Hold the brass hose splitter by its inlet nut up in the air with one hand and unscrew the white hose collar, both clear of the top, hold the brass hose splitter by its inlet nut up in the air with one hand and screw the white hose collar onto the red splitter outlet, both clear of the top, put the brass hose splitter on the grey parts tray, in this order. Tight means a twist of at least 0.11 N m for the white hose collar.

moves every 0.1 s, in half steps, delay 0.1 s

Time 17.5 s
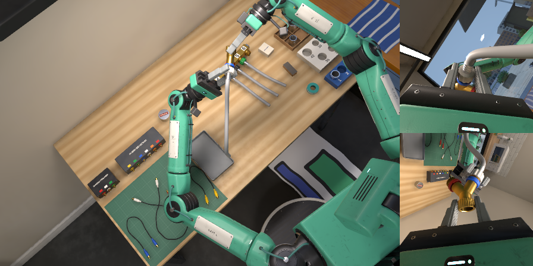C568 R497741414432548445495422438033e608765417 L500742398580443518559581495033e451808302

hold
hold
hold
hold
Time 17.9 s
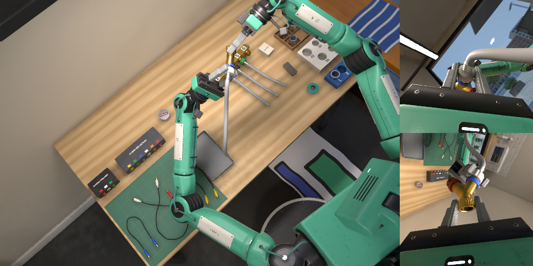C568 R497741414432548445495422438033e608765417 L500741397575436518566575493033e454816303

hold
hold
L504504500498500502517
hold
hold
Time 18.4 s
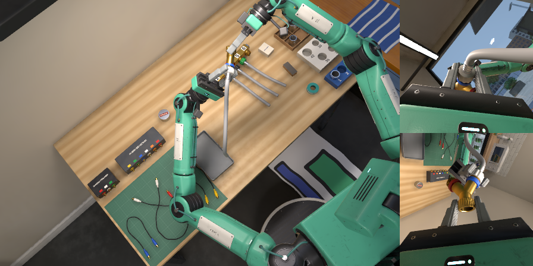C568 R497741414432547445495421438033e608765417 L500742398575436518566575493039e454816303

L506500497
hold
L506500497504500516500
L508502497506498542500
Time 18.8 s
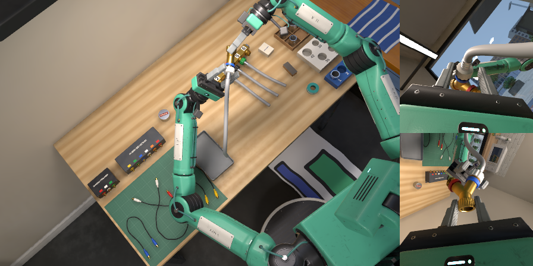C568 R497740414432547444496421439033e608765417 L500742398575437518565575493050e454816303

L510504497511498571500
L508508495514498595500
Re494500499 L506510495515496611500e493330511
L502510498516496617500e509326509
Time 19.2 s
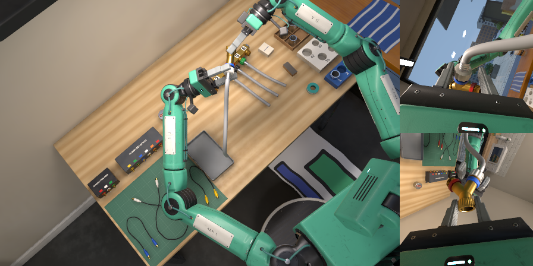C568 R497741414432547444496421439033e608765417 L501744398596475516525597500050e450796304

L500508498516496617500e525336509
L498508498516494617500e535350504
L494508499516494619500e542362498
L492506499516496619500e548374495
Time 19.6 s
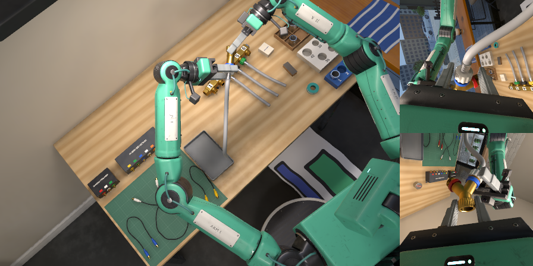C568 R497741414432547444496421439033e608765417 L500747398582553521444582512050e453762304

L490502499516496619500e551386491
L490500501518496619500e553396487
L490498501518496619500
L492496501518496617500
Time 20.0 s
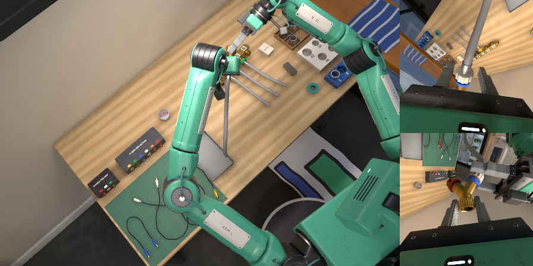C568 R497740414432547444496421439033e608765417 L497748398514593533402509515050e463737300

L494494501518496617500
L496492500516496617500
L498490500516496617500
L504490500518496613500e596438516
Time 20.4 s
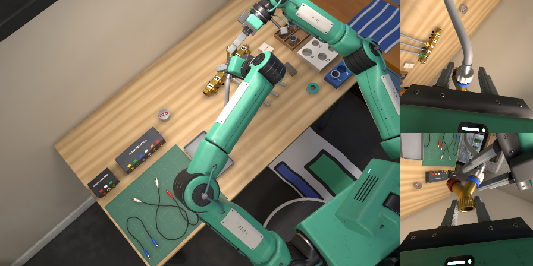C568 R497740414432547444496421439033e608765417 L494747399439567543429430507050e476721298

L506492499514498599500e604442517
L506492497510498581476
L504496498507498552500
L502502498504500522500
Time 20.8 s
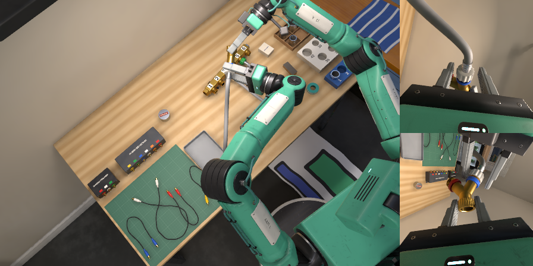C568 R498740414432547444496421439033e608765417 L494744399411504545493400496045e495709301

L500500496500500504500
hold
L502500496499502486492
L502504498495502468500
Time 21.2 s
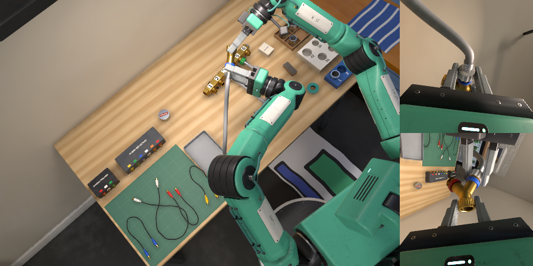C568 R497740414432547444496421439033e608765417 L494745399411495544503400495033e498709303

L500506498492502444500
L500508496488504427500
L500510496487504413500
L502512496486504407500
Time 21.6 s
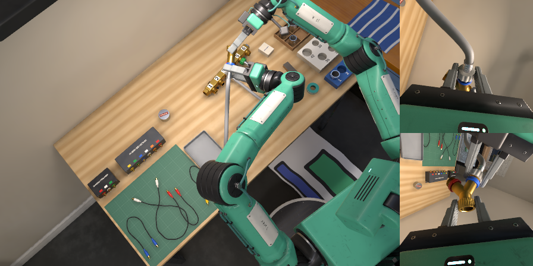C568 R497741414432546444496420440033e608766417 L495746399416530545467406501033e489711299

L506510495484504403500
L508510497484504403500
L508508497484504403500
L510508497486504403500
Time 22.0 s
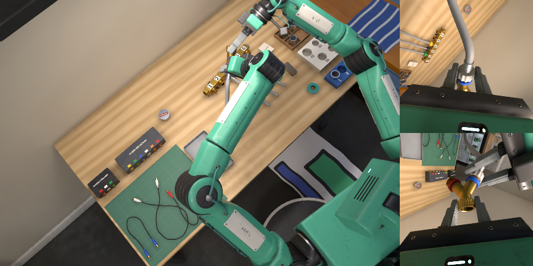C568 R497741414431547444495421439033e609766417 L496747399457580541414449510033e474721297

L510506495486504403500
L510504495484504403500
L510502495484504403500
L512500497484502403500e460592522
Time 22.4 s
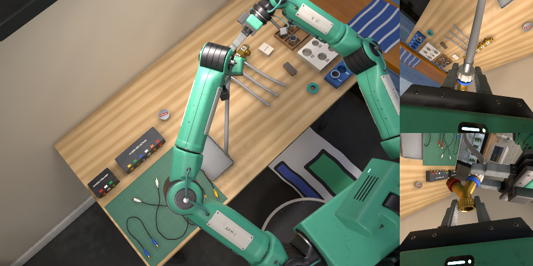C568 R497741414431547445495421439033e608765417 L498748398523592532403519516033e462737299

L512500497484502403500e462598518
L510498497484502403500e464610518
L508496497482502403500e469618515
L506496497482502403500e473622509
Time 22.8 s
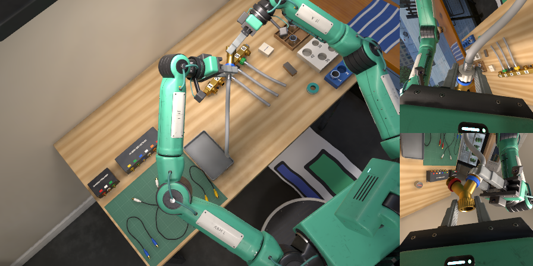C568 R497741414431548445495422438033e609765417 L500746398579557522440579513033e453757302

L504494498482502403500
L502494498482502403500
L502494500482504407500
L500496500483504409500e508632499
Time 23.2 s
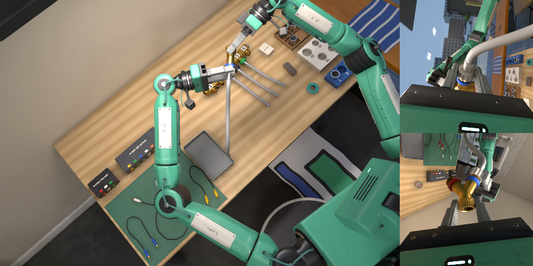C568 R497741414432548445495421438033e609765417 L501744397598493517507600504033e448784302

L500498500484502421500e520630502
L498500500486502439500
L500500500492502461500e527576509
hold
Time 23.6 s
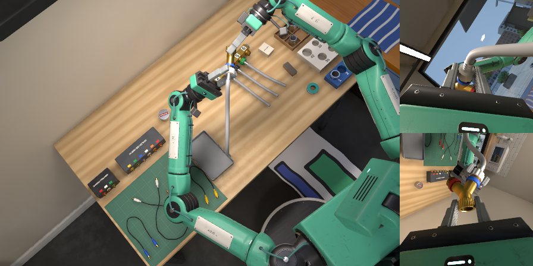C568 R497741414432548445495421438033e608765417 L500742397580442518560580495033e451811302

hold
hold
hold
L504504500
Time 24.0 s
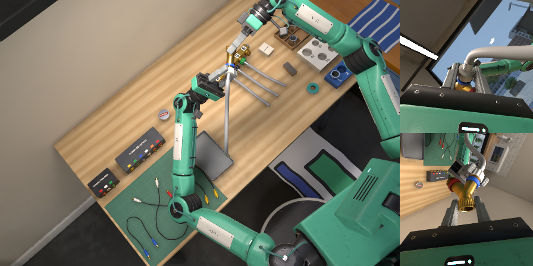C568 R497741414432548445495421438033e608765417 L500742397575436518566575494033e453815302

hold
L504504500498500500517
hold
hold
hold
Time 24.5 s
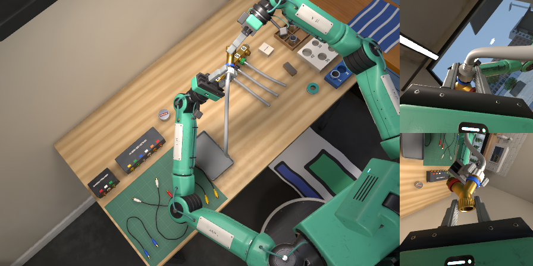C568 R497741414432548445495421438033e608765417 L499742397575436518566575494033e453815302

hold
L506500497498500502500
L506500497498500504500
L506500497502500524500
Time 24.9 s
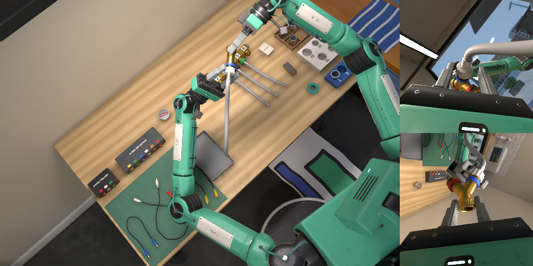C568 R497740414432547444496421439033e608765417 L500743397575437518565575493050e453815302

L508502497507498552500
L508504497512498579500
L508508497514498599500
L506508497516496613500
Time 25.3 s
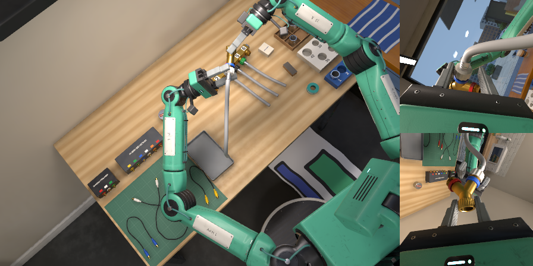C568 R497741414432547444496421439033e608765417 L501744398594472516529596499050e449801302

L502508498516494617500e515332511
L500508496516496619500e529338505
L496508496516496619500e538350502
L494506499516494619500e544366497
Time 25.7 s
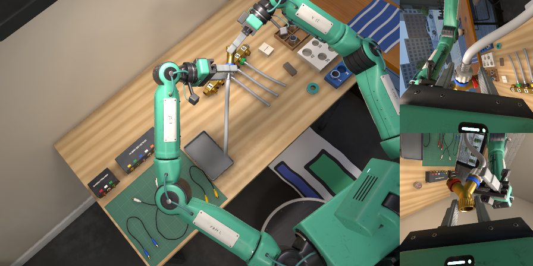C568 R497740414432547444496421439033e608765417 L500747398584550521447584511050e451767303

L492504501516494619500
L492502501516496619500e555386490
L492500501516496617500e559396486
L492498499516496617500
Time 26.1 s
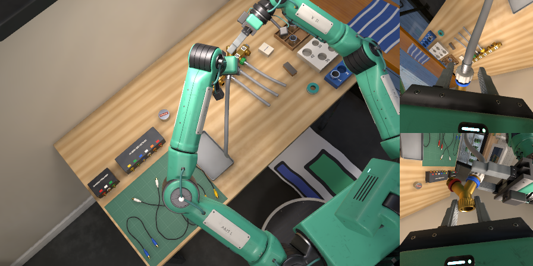C568 R497741414432547444496421439033e608765417 L498748398518593532402514514050e461740301

L494496501516496619500
L494492501516496619500
L498492500516496617500
L500492500516496615500
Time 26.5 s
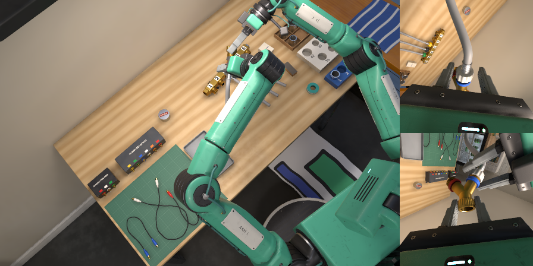C568 R497740414432547444496421439033e608765417 L495747398441569542426433507050e474722298

L504492500515496611500e597444522
L506492499512498593500e605448521
L506492497510498573476e585468523
L504496496506498542500
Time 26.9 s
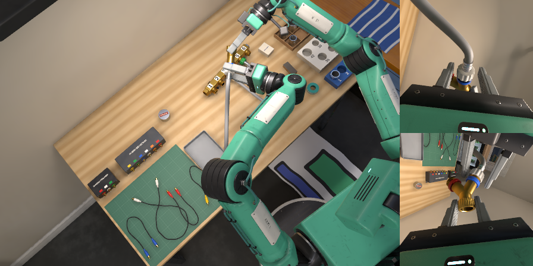C568 R497741414432547444496421439033e608765417 L495745399410507544491400497048e494709301

L500502496501500514500
hold
L500500496
L502500496498500482492
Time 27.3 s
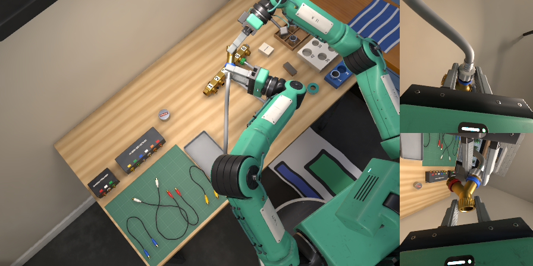C568 R497741414432547444496421439033e608765417 L494745399410496543503400495033e499708303

L502504498494502460500
L500506496492504439500
L500510496488504423500
L500510496487504411500
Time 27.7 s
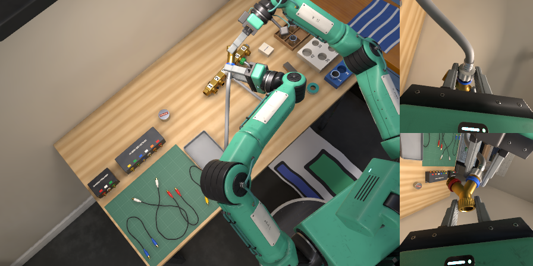C568 R497741414431546444496420440033e608766417 L495746399414527544470405500033e493709300

L504510496486504405500
L506510495486504403500
L506510495486504403500
L508508497486504403500
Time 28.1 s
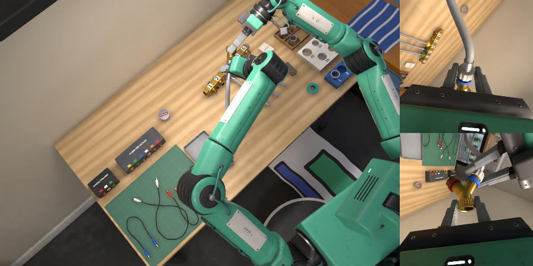C568 R497741414431547444496421439033e609766417 L496747398454579541416446509033e477718296

L508508497486504403500
L510506495486504403500
L510504495484504403500
L512502495484504403500e456588523
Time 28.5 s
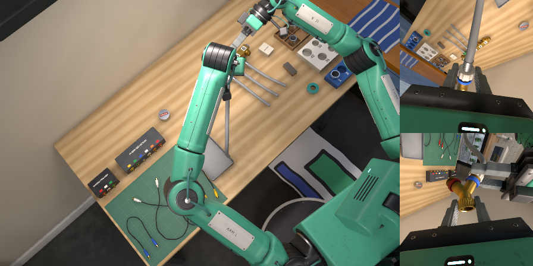C568 R497741414431547445495421439033e608765417 L498747398519592533402515515033e464733298

L512500497484502403500e460594520
L510500497484502403500e462604520
L508498497484504403500e466614518
L508496497484504403500
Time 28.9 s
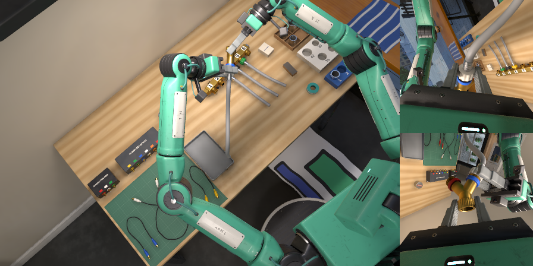C568 R497741414431548445495421438033e608765417 L500746398577559523437577513033e455752301

L506496497482502405500
L506496497482502405500
Re492506499 L504494498482504403500e488636499
L502494498482504407500
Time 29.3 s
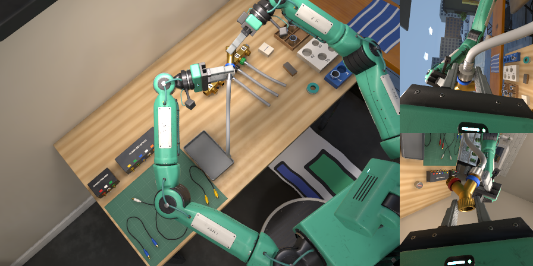C568 R497741414432548445495421438033e608765417 L501744397598496517503600505033e448779302

L500496500483504413500
L500500500486504427500e529638509
L500500500488504443500
L502502500493502467500e527572511
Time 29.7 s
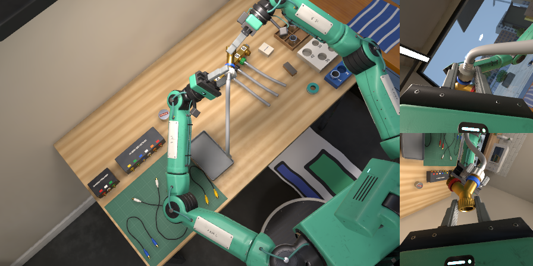C568 R497741414432548445495421438033e608766417 L500742397581443517558581496033e450807301

hold
L504504500
hold
hold
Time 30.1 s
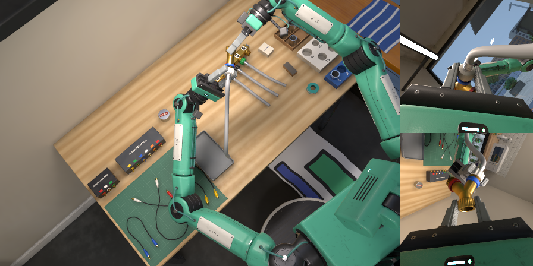C568 R497741414432548445495421438033e608766417 L499742397575436518566575494033e453816302

hold
hold
hold
L506504499498500502517
hold
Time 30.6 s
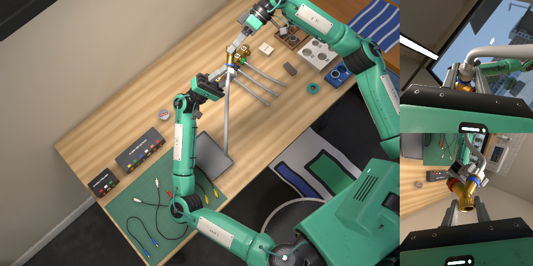C568 R497741414432547445495421438033e608766417 L499742397575436518566575494033e453816302

hold
hold
L506498497501500506500
L506500497505498528500
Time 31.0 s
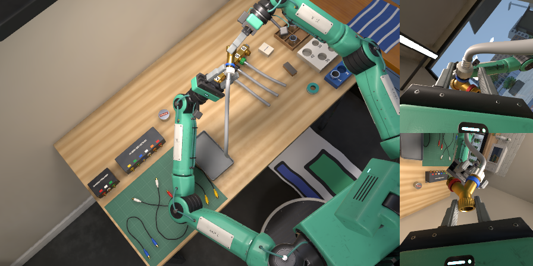C568 R497740414432547444496421439033e608766417 L499743397575437518565575493050e453816302

L508502497508498556500
L508504495511498585500
L506508495515496603500
L504508496516496613500e503334514
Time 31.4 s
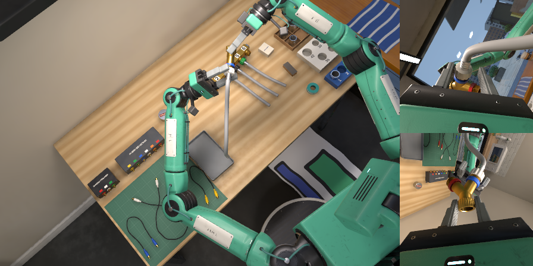C568 R497741414432547444496421439033e608766417 L501744397593467517534594498050e449800302

Re498496498 L502510498516496617500e517330510
L500508498516496619500
L498508498516494619500
L494506499516494619500
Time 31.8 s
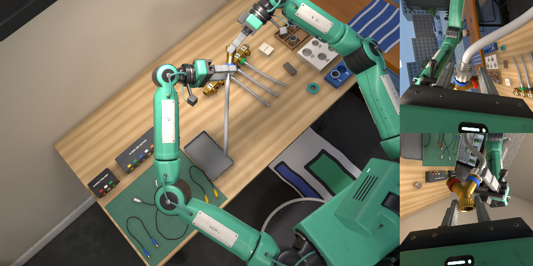C568 R497740414432547444496421439033e609765417 L500746397587544520453588511050e452766303

L492504499516494619500
L492502501516496619500e555386488
L492500501516496619500e559396486
L492496499516496617500e563408489
